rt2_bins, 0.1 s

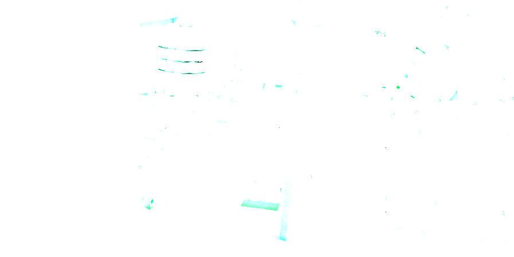R 432 -89 179, 0 0 -100, 0 -100 0, 128. L 448 309 46, 0 0 -100, -33 -94 0, 28. Base. Camera -231 837 403, 73 -58 -36, -62 -79 1

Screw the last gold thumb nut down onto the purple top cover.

0 128 128 128 128 128 128 0 128 128 128 128 128 128 199 128 128 128
